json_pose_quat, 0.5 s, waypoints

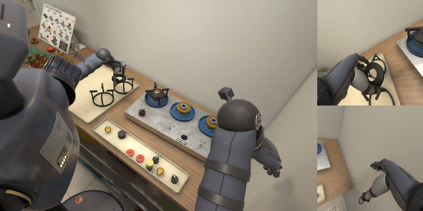R 608 -59 432, 0 0 -100, 100 0 0, 96, tips 15 -12 123, 21 106 124, 4 106 125, -13 107 122, -28 104 102. L 201 647 168, -1 0 -100, -44 -90 0, 56, tips 15 1 125, 15 -94 125, 6 -45 63, -10 -43 56, -22 -42 51. Base. Camera 323 -285 871, 10 70 -71, 99 -6 9
{"right": {"position": [0.608, -0.059, 0.432], "rotation": [0.000, 0.707, 0.707, -0.001], "gripper": 0.096, "thumb": [0.015, -0.012, 0.123], "index": [0.021, 0.106, 0.124], "middle": [0.004, 0.106, 0.125], "ring": [-0.013, 0.107, 0.122], "little": [-0.028, 0.104, 0.102]}, "left": {"position": [0.201, 0.647, 0.168], "rotation": [0.001, 0.974, -0.225, -0.003], "gripper": 0.056, "thumb": [0.015, 0.001, 0.125], "index": [0.015, -0.094, 0.125], "middle": [0.006, -0.045, 0.063], "ring": [-0.010, -0.043, 0.056], "little": [-0.022, -0.042, 0.051]}, "base": [0.000, 0.000, 0.000]}

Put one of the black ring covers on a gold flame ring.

{"left": {"position": [0.366, 0.568, 0.190], "rotation": [0.000, 0.938, -0.346, -0.002], "gripper": 0.040, "thumb": [0.015, -0.014, 0.125], "index": [0.016, -0.078, 0.126], "ring": [-0.010, -0.043, 0.055]}}
